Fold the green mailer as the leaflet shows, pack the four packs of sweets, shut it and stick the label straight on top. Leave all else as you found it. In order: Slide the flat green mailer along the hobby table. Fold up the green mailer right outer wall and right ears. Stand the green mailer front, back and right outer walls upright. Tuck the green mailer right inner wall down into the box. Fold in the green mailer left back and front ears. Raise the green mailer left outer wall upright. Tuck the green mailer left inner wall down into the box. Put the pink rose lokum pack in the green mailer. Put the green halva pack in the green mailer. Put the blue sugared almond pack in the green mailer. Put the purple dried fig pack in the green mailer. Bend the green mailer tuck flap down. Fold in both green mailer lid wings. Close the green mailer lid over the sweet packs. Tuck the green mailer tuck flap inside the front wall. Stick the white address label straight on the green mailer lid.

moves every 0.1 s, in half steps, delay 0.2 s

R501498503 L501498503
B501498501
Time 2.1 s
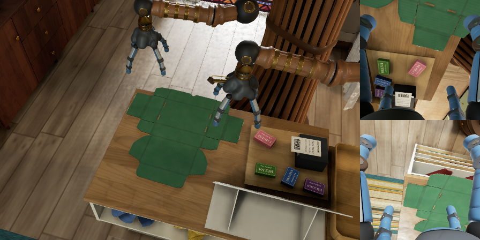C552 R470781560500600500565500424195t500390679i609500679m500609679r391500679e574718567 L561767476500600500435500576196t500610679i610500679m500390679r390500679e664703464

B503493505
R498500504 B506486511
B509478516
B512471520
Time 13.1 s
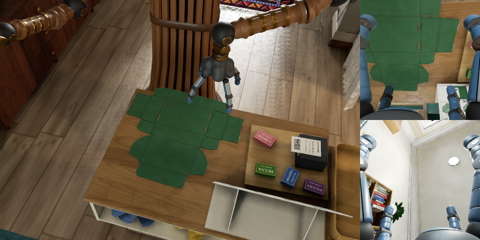C552 R324686448465473410537408514195t500390679i610500679m500609679r390500679e386736604 L540763495497600501589502546196t500610679i610500679m500390679r390500679e638671528

R539604511554478478500e409440560
R548608524555476479500
R559606535557474480500
R563600550558472482500
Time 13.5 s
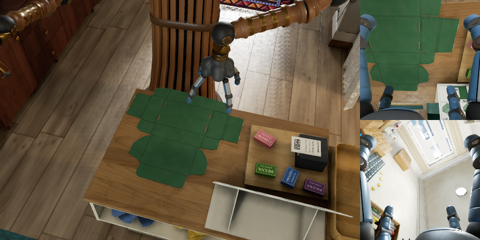C552 R332709449478510403522404485195t500390679i610500679m500610679r390500679e370726617 L540763495497600501589502546196t500610679i610500679m500390679r390500679e638671528

R569592562556470483500
R570580573554468482500
R573568581554468482500e436414520
R574556590553468484500e446420513
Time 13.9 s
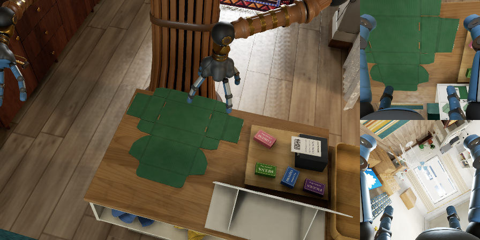C552 R347731462500549413516414452195t500390679i610500679m500610679r390500679e356712627 L540763495497600501589502546196t500610679i610500679m500390679r390500679e638671528

R576546595550466485500e458432505
R574532603547464484500e465442504
R572516609544464480500e471448502
R568502614544464480500e476452500
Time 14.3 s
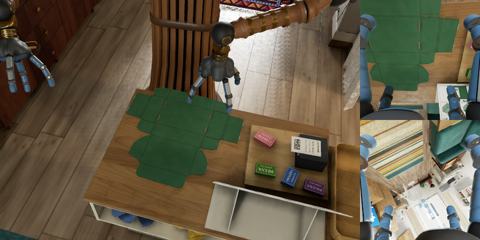C552 R364743483525574437521433429195t500390679i610500679m500610679r390500679e347699632 L540763495497600501589502546196t500610679i610500679m500390679r390500679e638671528

R565490615541464481500e479454497
R562482616539464480500e480458495
R559476614538466478500e484464493
R540480577527474484500e490478489
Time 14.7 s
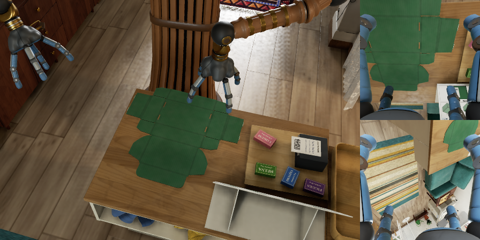C552 R378743509547583469531452418195t500390679i610500679m500610679r390500679e343690635 L540763495497600501589502546196t500610679i610500679m500390679r390500679e638671528

R517488530e494488484
hold
R502498501
hold
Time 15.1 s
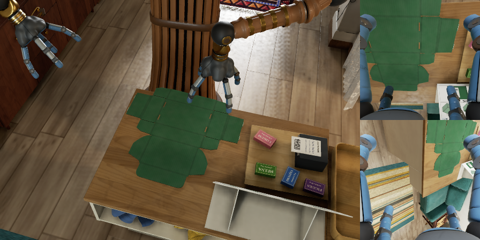C552 R383741520555582485537459417195t500390679i610500679m500610679r390500679e342688635 L540763495497600501589502546196t500610679i610500679m500390679r390500679e638671528

hold
R503496503
R505494504
hold
hold
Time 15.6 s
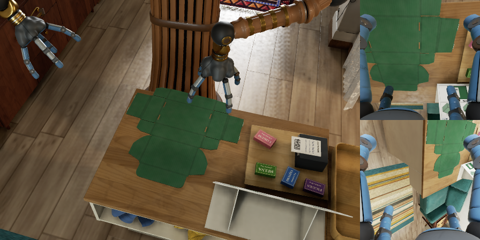C552 R384740520555582485538460417195t500390679i610500679m500610679r390500679e341687635 L540763495497600501589502546196t500610679i610500679m500390679r390500679e638671528

hold
R503504503 L501504503
R503512503e501514494 L501514503e497514497
R502524501e499528493 L501526503e497528497
R502536501e499540493 L504538502e497540497
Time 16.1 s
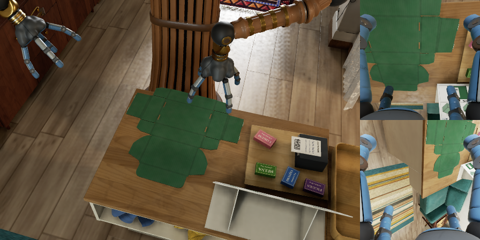C552 R384741520555582485538460417195t500390679i610500679m500610679r390500679e342689635 L540763495497600501589502546196t500610679i610500679m500390679r390500679e638672528

R502546501e501546494 L502546501e496548498
R501552503e502548495 L502552501e496550498
R501546503e502546495 L503546503e496546498
R503540503e501542494 L503540503e496542498
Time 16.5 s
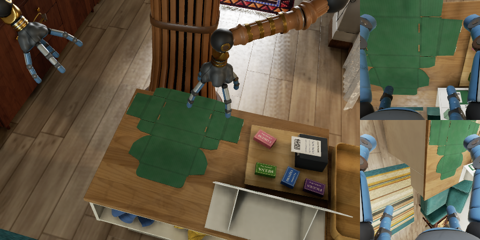C552 R384750520555582485538460417195t500390679i610500679m500610679r390500679e342698635 L540773495497600501589502546196t500610679i610500679m500390679r390500679e638682528

R504538502e501540494 L501538503e496542498
R502536501e499538493 L502538501e497540497
R502538501e499540493 L502540501e497542497
R501540503e500542496 L502540501e497544497
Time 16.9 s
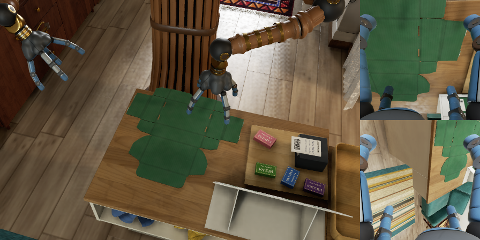C552 R384760520555582485538459417195t500390679i610500679m500610679r390500679e342707635 L540782495497600501589502546196t500610679i610500679m500390679r390500679e638690528

R503540503e500542496 L501542503e496544498
R501536503e501540494 L503538503e496540498
R502536501e501538494 L503536503e496538498
R502534501e499536493 L502534501e497536497
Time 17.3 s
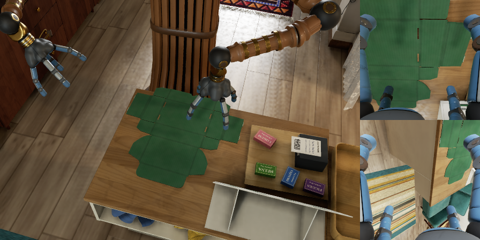C552 R384769520555582485538460417195t500390679i610500679m500610679r390500679e342716635 L540792495497600501589502546196t500610679i610500679m500390679r390500679e638700528

R504534502e498538495 L502536501e497540497
R502530501e496536494 L502532501e499538497
R502520501e496526494 L502520501e499528497
Re498512495
